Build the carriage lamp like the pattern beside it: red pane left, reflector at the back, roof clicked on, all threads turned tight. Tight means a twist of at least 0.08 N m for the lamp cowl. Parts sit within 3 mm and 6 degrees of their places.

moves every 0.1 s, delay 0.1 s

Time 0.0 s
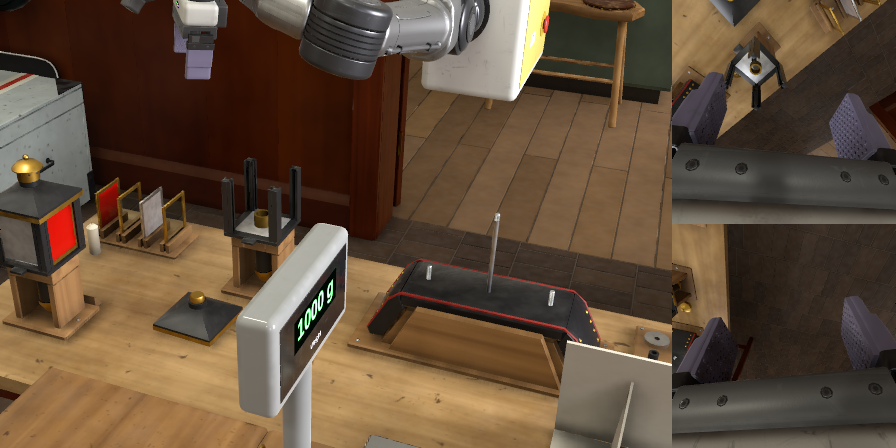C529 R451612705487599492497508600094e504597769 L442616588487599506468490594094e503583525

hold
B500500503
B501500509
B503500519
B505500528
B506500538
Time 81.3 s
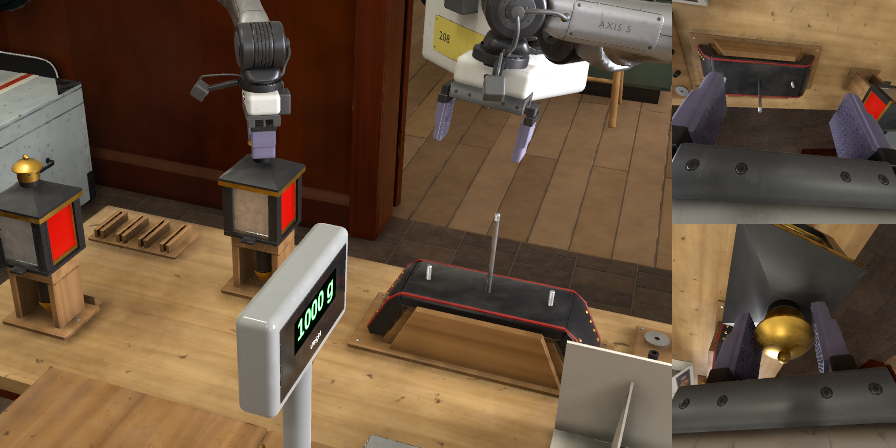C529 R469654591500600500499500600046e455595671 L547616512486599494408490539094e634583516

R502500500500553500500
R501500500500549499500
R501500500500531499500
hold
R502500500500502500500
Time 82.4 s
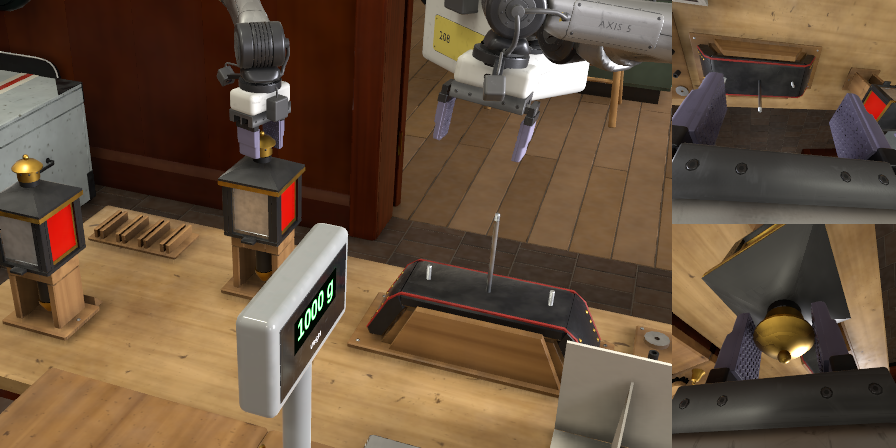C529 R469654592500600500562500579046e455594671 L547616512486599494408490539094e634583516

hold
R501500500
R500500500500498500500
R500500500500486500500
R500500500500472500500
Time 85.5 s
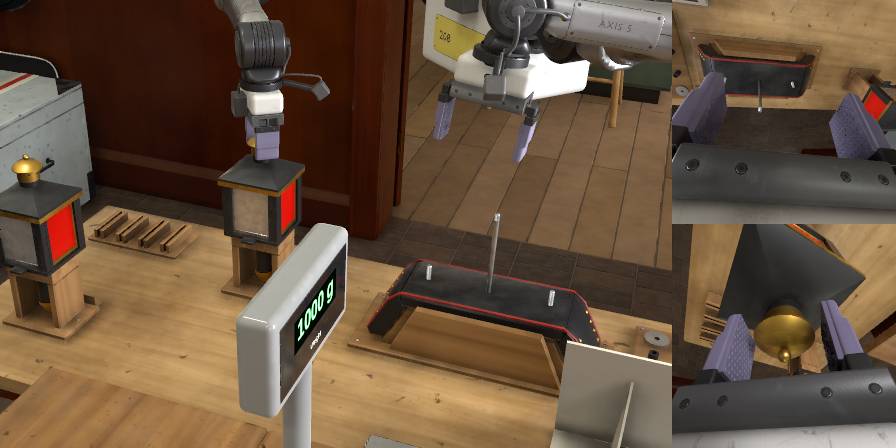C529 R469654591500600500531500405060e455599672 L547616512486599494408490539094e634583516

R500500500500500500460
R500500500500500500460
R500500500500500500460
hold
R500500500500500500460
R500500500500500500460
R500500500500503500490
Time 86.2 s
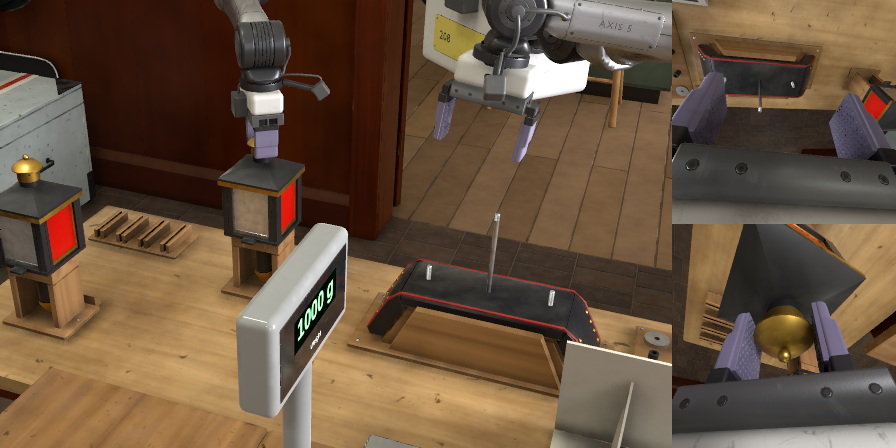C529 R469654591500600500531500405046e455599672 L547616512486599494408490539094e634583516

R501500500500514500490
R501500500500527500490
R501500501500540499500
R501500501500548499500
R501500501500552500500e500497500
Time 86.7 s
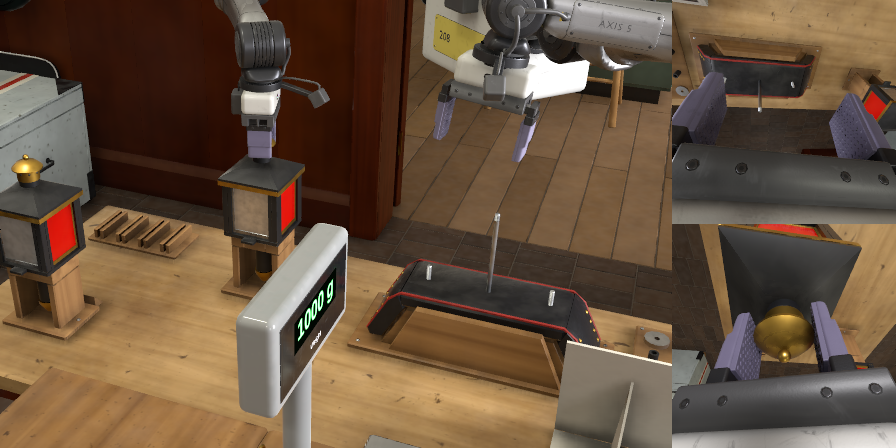C529 R469654591500600499477499403046e455599672 L547616512486599494408490539094e634583516

R501500501500553500500
R501500501500553499500
R501501501500552499500
R501501501501553500500e501497498
R501501501501553499500
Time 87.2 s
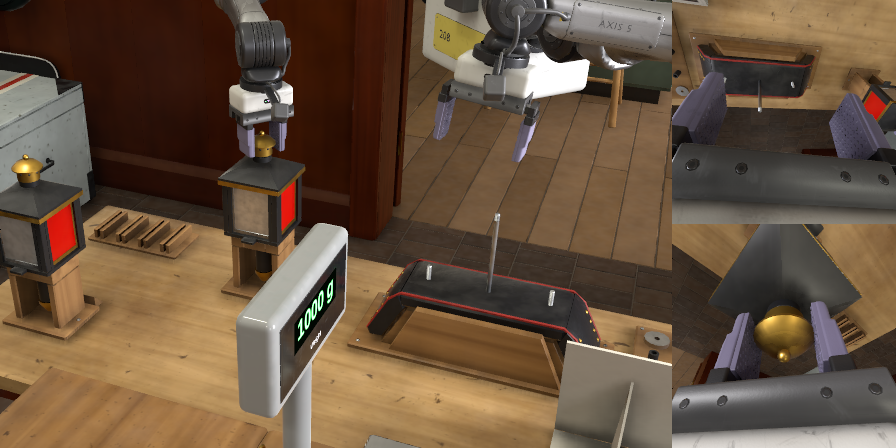C529 R469654591499600500407499464046e455598671 L547616512486599494408490539094e634583516

R501500501500553499500
R501500501500552500500
R501500501500553500500
R501501501500553500500e501494498
R501501501500553500500
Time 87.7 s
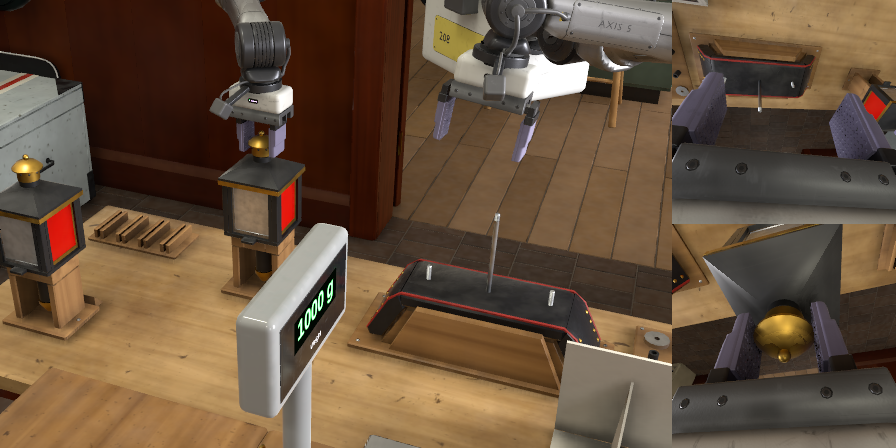C529 R469654591499600500417500556046e455597671 L547616512486599494408490539094e634583516

R502500501500553500500
R502501501500553500500
R502501500500552500500
R501501500500552500500
R502501501500553500500
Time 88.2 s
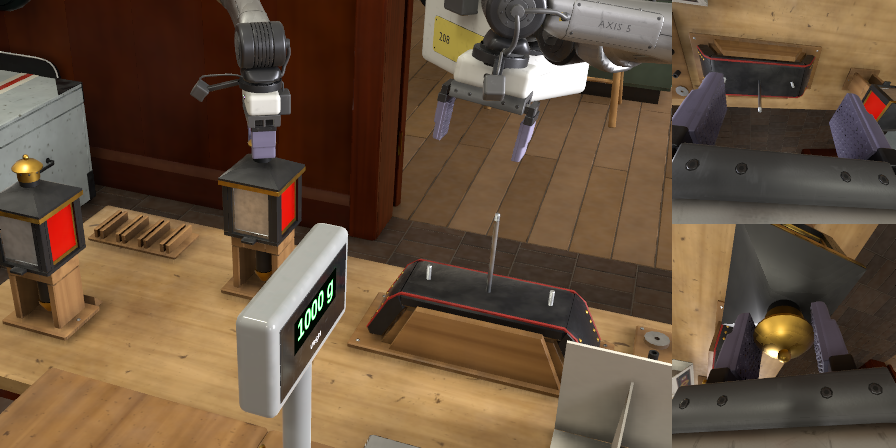C529 R469654591500600500499500600046e455595671 L546616512486599494408490539094e634583516

R502501501500553500500
R501501501500549500500
R501501500500531500500
R501501500500512500500
hold
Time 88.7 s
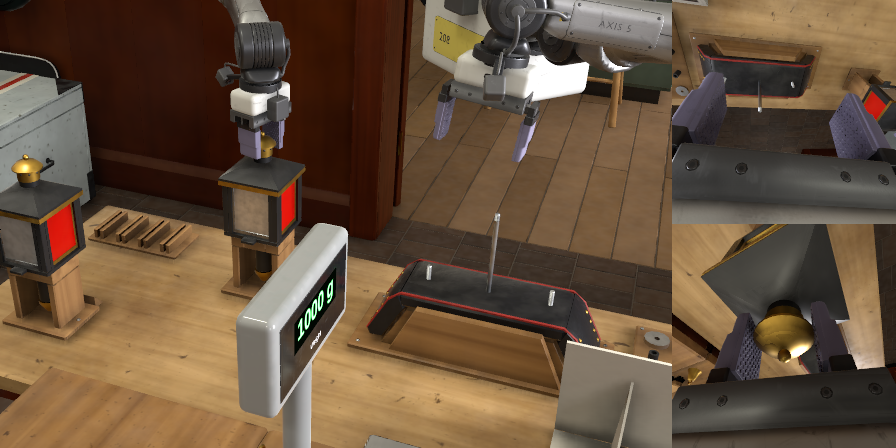C529 R469654591500600500561500579046e455595671 L547616512486599494408490539094e634583516

hold
R501500501500500500514
hold
hold
hold
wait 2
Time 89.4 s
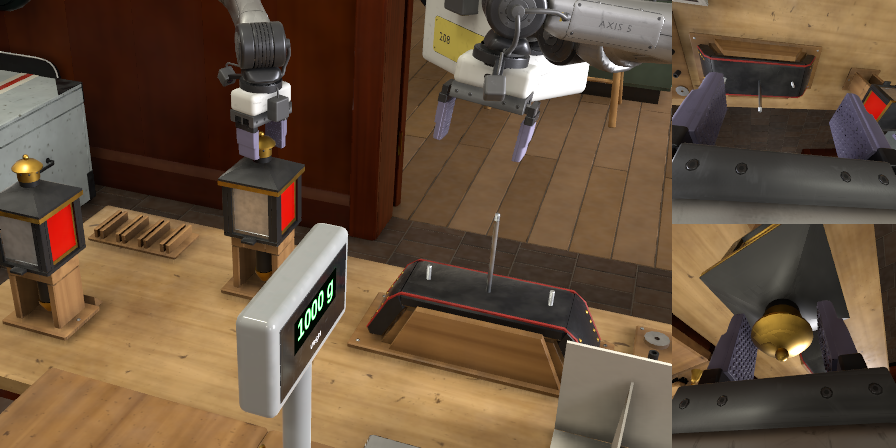C529 R469654592500600500562500579060e455595671 L547616512486599494408490539094e634583516

R500500500500497500500
R500500500500486500500
R500500500500473500500
R499500500500460500500
R499500500500452500500
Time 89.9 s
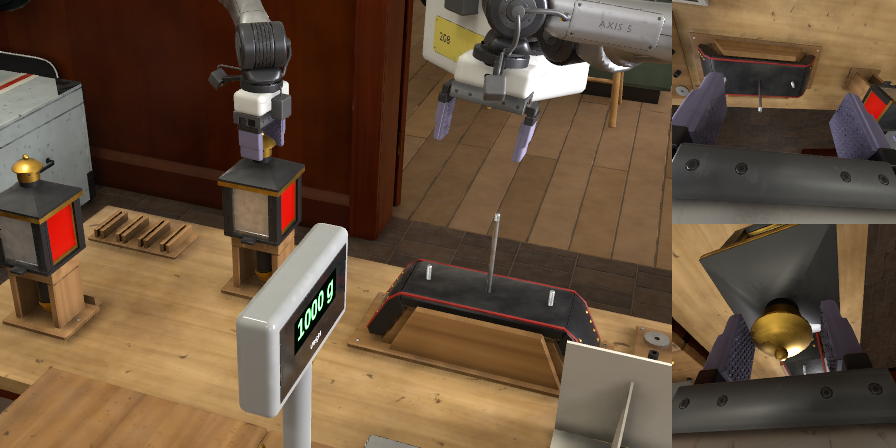C529 R469654592500600500530500595060e455595671 L547616512486599494408490539094e634583516

R500500500500449500500
R500500499500448500500
R500500499500447500500e500499500
R500500500500447500500
R500500500500448500500
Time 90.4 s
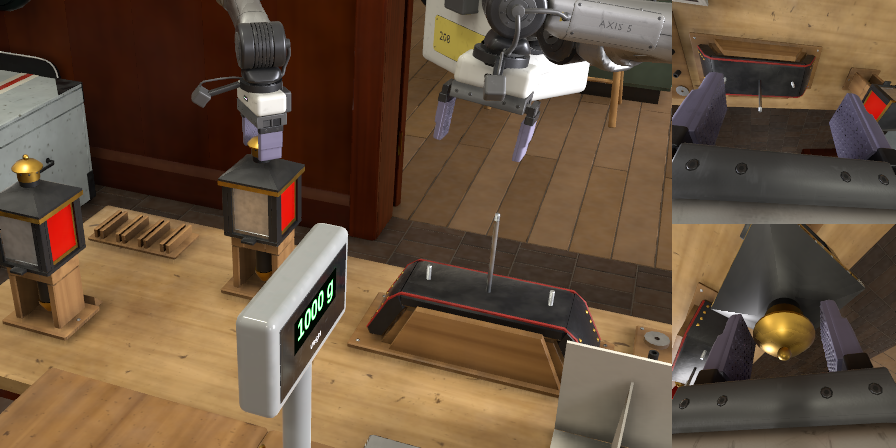C529 R469654591500600500439500580060e455596671 L547616512486599494408490539094e634583516

R500501500500448500500
R500500500500448500500
R500500500500447500500
R500500500500447500500
R500500500500448500500
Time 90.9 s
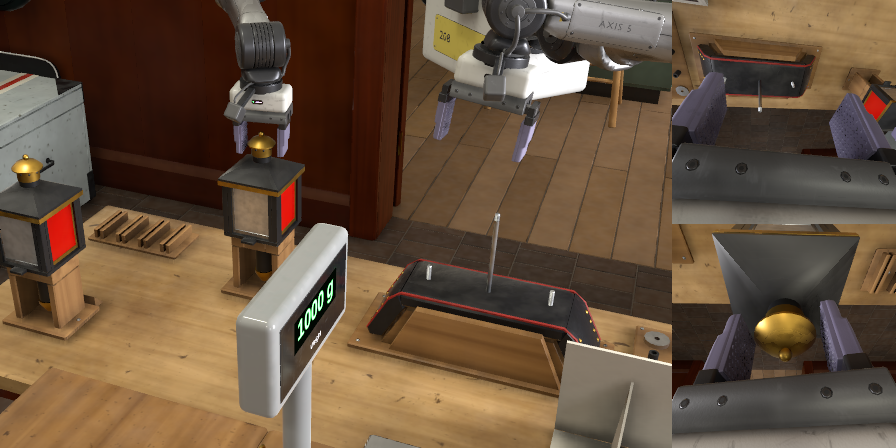C529 R469654591500600500400500496060e455598671 L547616512486599494408490539094e634583516

R500499500500448500500
R500500500500448500500
R500500500500448500500
R500500500500448500500
R500500500500447500500
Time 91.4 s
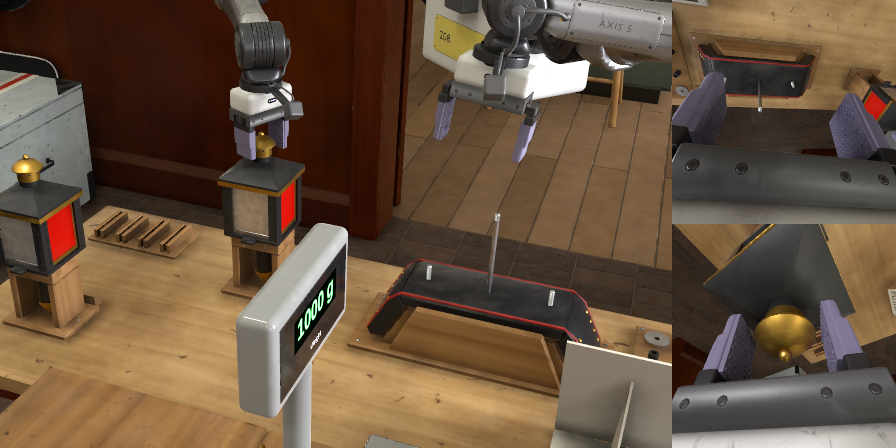C529 R469654591500600500445500416060e455599672 L547616512486599494408490539094e634583516

R500500500500447500500
R500500500500448500500e500499500
R500500500500448500500
R500500500500448500500
R500500500500451500500
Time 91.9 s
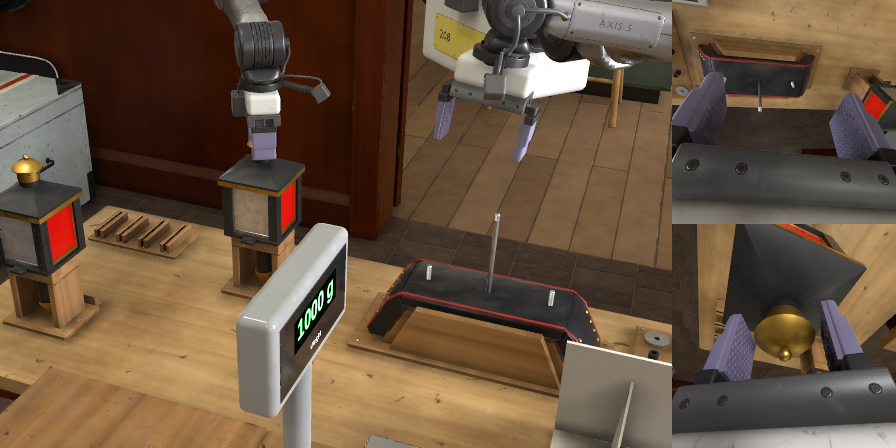C529 R469654592500600500537500407060e455599672 L547616512486599494408490539094e634583516

R500500500500468500500
hold
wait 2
R500500500500500500482
hold
hold
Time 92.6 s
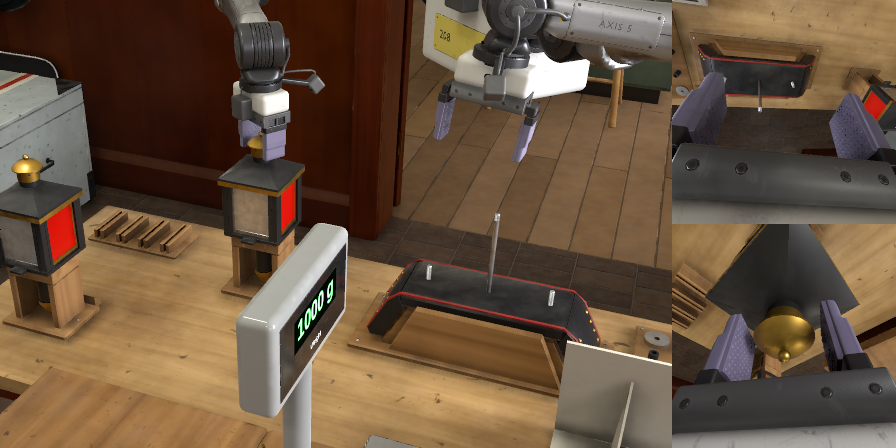C529 R469654592501600500562499421060e455600672 L547616512486599494408490539094e634583516

hold
hold
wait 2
R500500500500500500493
R500500500500508500504
R501500500500521500500
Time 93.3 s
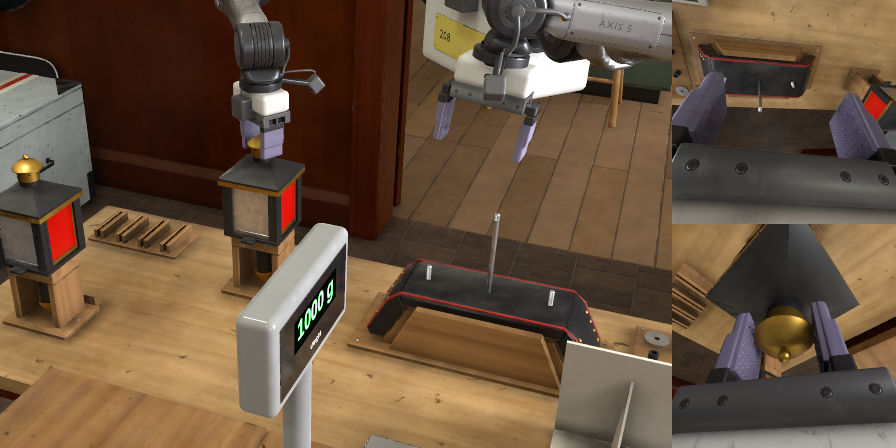C529 R469654592501600500561499421046e455600672 L547616512486599494408490539094e634583516

R501500500500534500500
R501500500500544500500
R501500500500550500500e500495499 Le500501500
R501500501500553500500
R501500501500553500500
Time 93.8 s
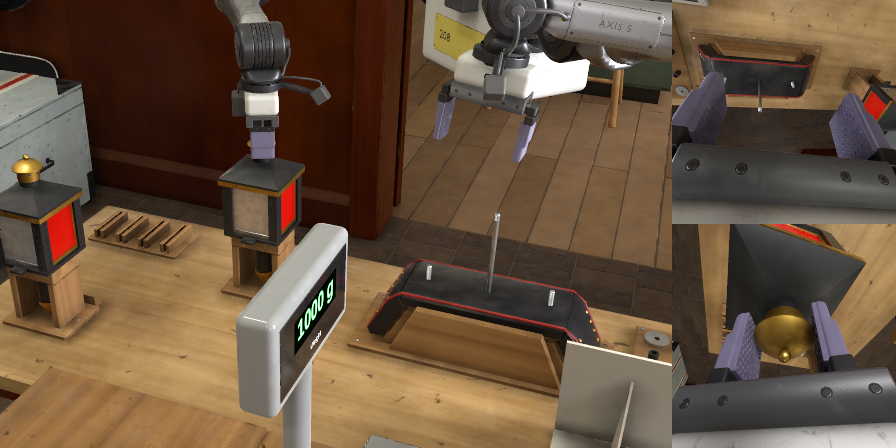C529 R469654591500600499492500400046e455598672 L547616512486599494408490539094e634583516

R501500501500553500500
R501500501501553500500
R501500501501553500500
R501500501500553500500
R501500501500553499500
